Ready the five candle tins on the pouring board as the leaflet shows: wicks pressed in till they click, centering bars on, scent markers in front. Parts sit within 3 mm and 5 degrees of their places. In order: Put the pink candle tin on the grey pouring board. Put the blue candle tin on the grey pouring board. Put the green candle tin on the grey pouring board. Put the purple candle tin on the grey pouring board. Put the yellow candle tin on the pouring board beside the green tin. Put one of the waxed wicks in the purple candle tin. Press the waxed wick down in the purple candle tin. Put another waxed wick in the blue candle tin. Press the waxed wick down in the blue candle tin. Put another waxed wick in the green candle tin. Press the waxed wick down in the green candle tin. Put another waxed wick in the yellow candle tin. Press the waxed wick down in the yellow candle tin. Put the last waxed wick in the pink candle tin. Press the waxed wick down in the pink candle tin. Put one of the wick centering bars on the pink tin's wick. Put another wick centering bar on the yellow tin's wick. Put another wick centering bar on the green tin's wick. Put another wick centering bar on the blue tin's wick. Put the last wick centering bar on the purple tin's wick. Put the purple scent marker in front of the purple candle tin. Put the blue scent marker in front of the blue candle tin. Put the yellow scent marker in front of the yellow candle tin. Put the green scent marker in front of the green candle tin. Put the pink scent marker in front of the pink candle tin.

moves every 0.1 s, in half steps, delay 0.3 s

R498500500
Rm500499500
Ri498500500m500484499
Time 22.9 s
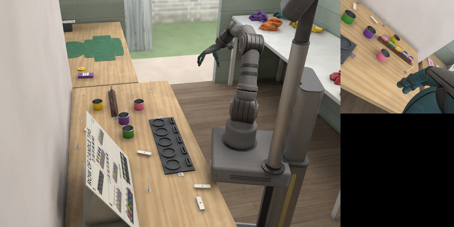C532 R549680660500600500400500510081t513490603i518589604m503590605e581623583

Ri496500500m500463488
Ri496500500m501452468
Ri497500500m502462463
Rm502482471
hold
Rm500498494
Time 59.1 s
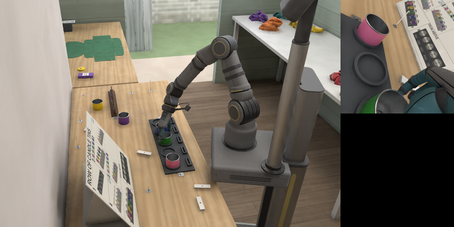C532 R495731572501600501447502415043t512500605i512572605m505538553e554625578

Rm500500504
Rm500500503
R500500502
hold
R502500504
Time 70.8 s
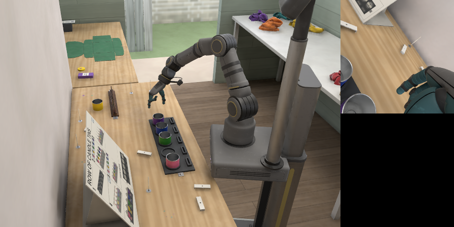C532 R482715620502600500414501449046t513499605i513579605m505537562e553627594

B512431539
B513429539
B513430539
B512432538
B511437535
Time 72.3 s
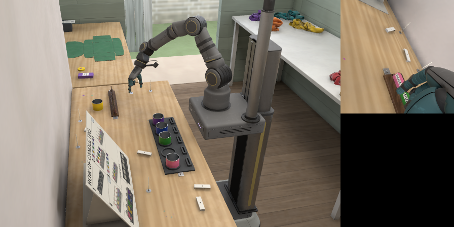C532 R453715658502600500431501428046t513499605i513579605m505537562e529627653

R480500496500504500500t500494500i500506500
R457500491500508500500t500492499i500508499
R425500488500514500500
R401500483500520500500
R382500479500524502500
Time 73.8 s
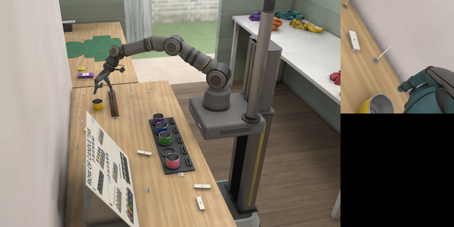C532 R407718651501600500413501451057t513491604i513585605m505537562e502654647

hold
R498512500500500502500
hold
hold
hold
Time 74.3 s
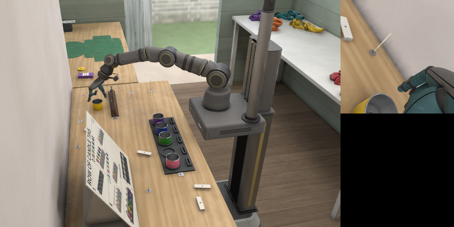C532 R402727650500600500412500453057t513491604i513585605m505537562e498664646

R500506500t500506501i500498500
R502514500t500507501i500496500
R502524500i500497500
R502528500i500500499
R500526500i500502499
R500522500i500503499
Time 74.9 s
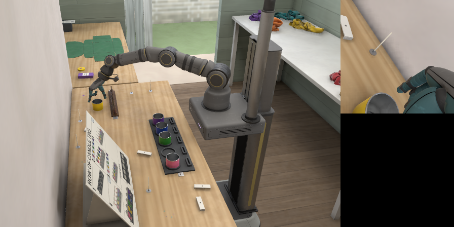C532 R402728650500600500412500453049t513497605i513579607m505537562e498664647

Rt500502500i500505499
Rt500514501i500494501m500500499
Rt500500499i500503499m500500501
Rt500497499i500502498
Rt500493499i500505498m500500501
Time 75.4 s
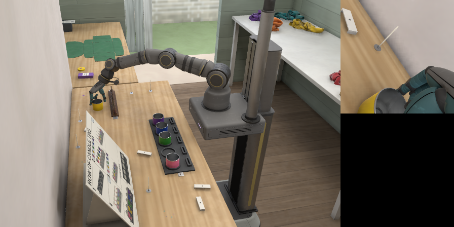C532 R402732650500600500412500453044t513501605i513578607m505537562e497666647

Ri500504498
Rt500501500i500504498
Rt500506500i500504498
Ri500509498
Rt500506500
Rt500505500
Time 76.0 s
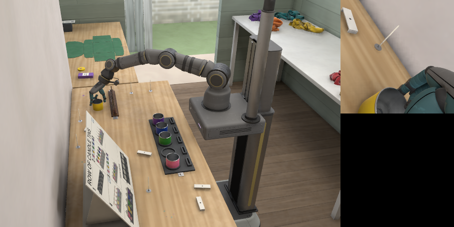C532 R402733650500600500412500453043t513502604i513577607m505537563e497666647

Rt500505500i500503499
Rt500504500
Rt500504500
hold
Rt500503500
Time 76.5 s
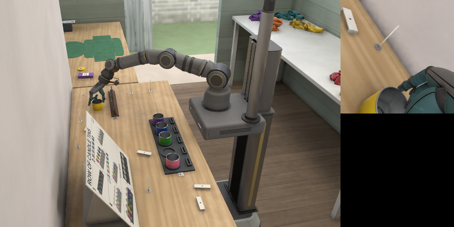C532 R402733650500600500412500453040t513509604i513585605m505537563e497666647

hold
Rt500502500
Rt500502500
hold
Rt500502500
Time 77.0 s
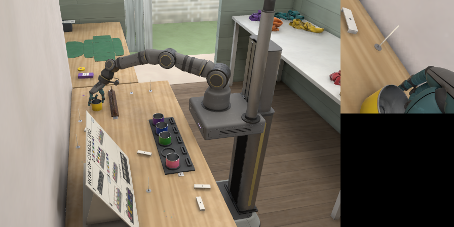C532 R402733650500600500412500453037t513512604i513585605m505537563e497666647

hold
Rt500502500i500493502m500500499
Rt500506499i500489502m500500497
Rt500501500i500495500m500499500
Rt500498500i500502499m500500501
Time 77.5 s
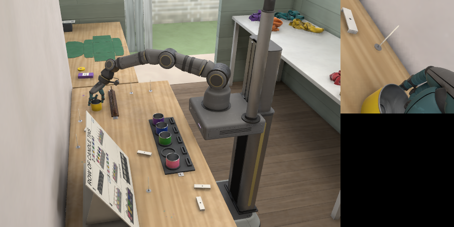C532 R402733650500600500412500453035t513514604i513584605m505537563e497666647

Rt500502500i500501500m500500501
Rt501508499i500493502m500500497
Rt500510499i500489502m500500497
hold
R500496500m500500497
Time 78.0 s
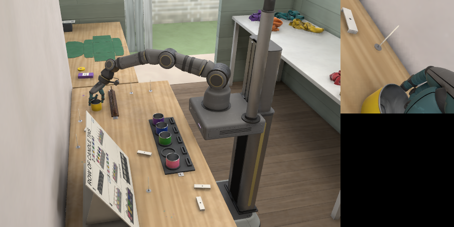C532 R402733650500600500412500453031t513515604i513580606m505536561e497666647

R500478500t501509499
R502452498i500493500
R507418493m500500497
R518396484500498500500
R543402458500484500500t501511498i501493500
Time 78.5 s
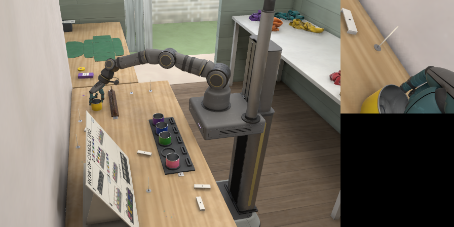C532 R402729650500600500412500453030t513515605i513577606m505536557e498665647

R570426431500470500500i501492500m500500498
R592456409500456500500
R606478397500450498500i500490501m500501498
R612490391498448498500
R613496389498446498500
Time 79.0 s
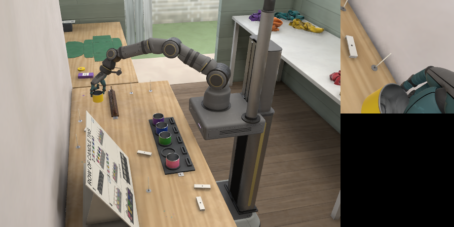C532 R412714641499600500419500441029t513516604i513578605m505537554e504648645

R615500388498446498500
R613500387500446500500
R613500387500446500500
R613500389500446500500
R613500389500446498500
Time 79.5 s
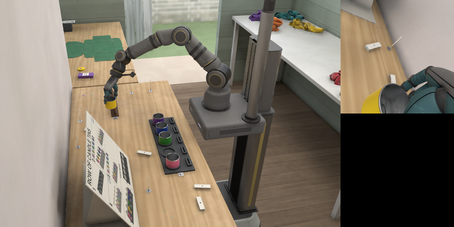C532 R430714622500600500441500420029t513516604i513578606m505537553e515634643

R613500389498446498500
R613500389498446498500
R613500389498446498500
R613500389500446498500
R613500389500446498500
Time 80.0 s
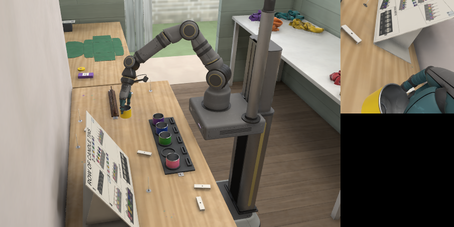C532 R453714599499600500475500403029t513516604i513578606m505537553e522627639

R612500391500446498500
R612500391500448500500
R612498391500448500500
R610498391498448500500
R610500391498446498500
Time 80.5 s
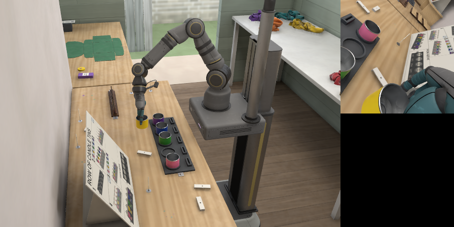C532 R474714578500600500509500400029t513516604i513578606m505537553e526623634

R608506395498448498500
R599530406500456498500e476514459
R581556422500466500500e462524460
R556574448500478500500
R531576471
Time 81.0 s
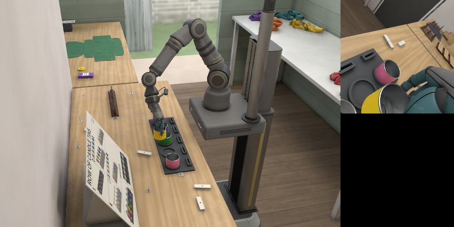C532 R492715560500600500538500408029t513516604i513578606m505537553e526623627

R513556489
hold
hold
Rt499509499i501490501
hold
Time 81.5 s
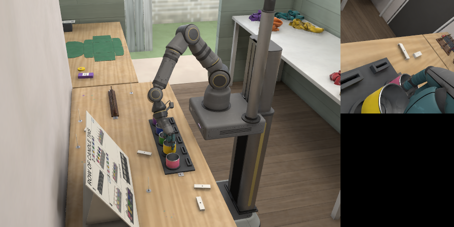C532 R499727553500600500547500412029t513516604i513578606m505537553e518628623

hold
hold
Rt501510498
hold
R498498502
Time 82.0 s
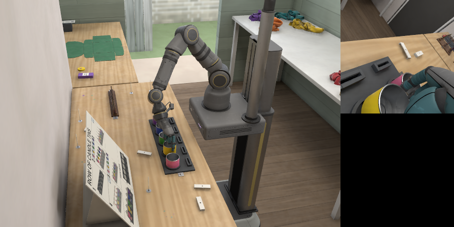C532 R499727553500600500547500412029t512516604i513578606m505537553e518629623

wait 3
R495500508
R493500513t502510498
R493502513502500502500
R495504510
R497508506
R500512502
R500516502
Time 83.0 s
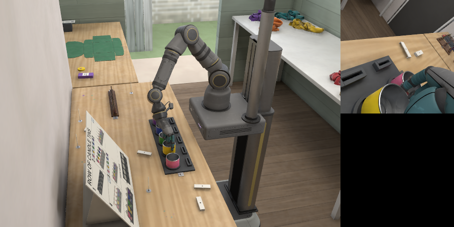C532 R499728554499600500547501412029t513516604i513578606m505537553e518628623

R500518502
hold
hold
hold
hold
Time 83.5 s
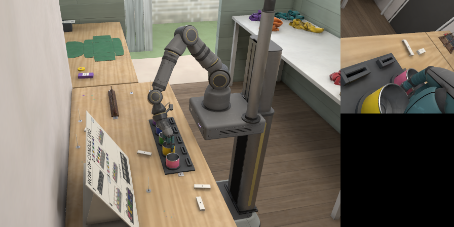C532 R499730555499600501547501412029t513516604i513578606m505537553e516630623

R498500500t501508499i499493501
Rt501503500i500498500
Rt500499500i500501500
Rt500499500
Rt499498500i500502500
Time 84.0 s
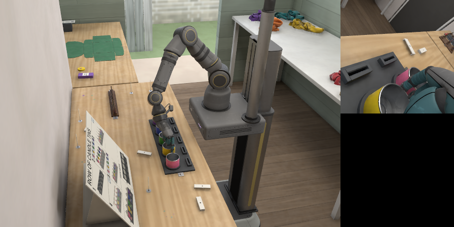C532 R498731554499600501547501412030t513516604i513579606m505537553e516630623

Rt499497500i500502500
Rt500492500i501505499m500500501
Rt500487500i500505499m500499505
Rt500488500i500503499m500500505
Rt500491500i499500500m500500505
Ri499498501m500500505
Ri499497501
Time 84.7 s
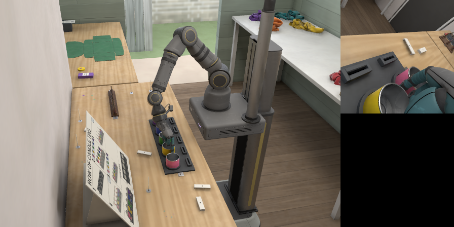C532 R498731554499600501547501412047t512502605i513585605m505537557e516630623

R500500500i500496500m500500503
R502500496i500495500m500500502
R505500494
R505498490i500499500
R505498490
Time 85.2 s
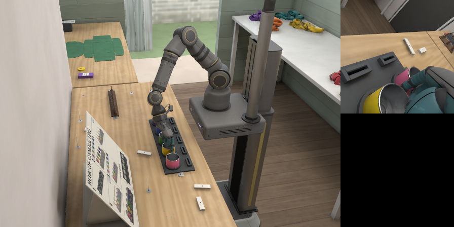C532 R499731554499600501547501412047t513499604i512580605m505537562e516630623

R505490492
R502480496
R500470498
R500466500
R500472500
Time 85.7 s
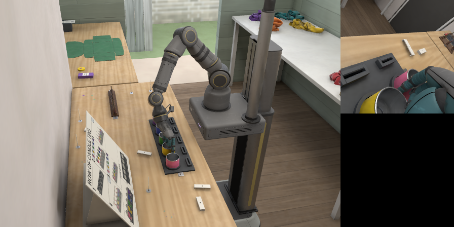C532 R500730553499600501547501412047t513499604i512579605m505537562e517630622

hold
hold
hold
hold
R497476506t500503500i500498500
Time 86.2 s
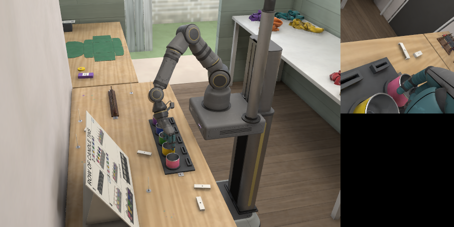C532 R500725552499600501547501412047t513499604i512579605m505537562e519627623

R497456514t500508500i500492500
R489438543500506500500t500512500i500488500
R484438577500510500500t500512500i500489500
R478454610500516500500t500510500i500489500
R473472634500520500500t500509500i500488500
R470488646500522498500t500509500i500488500
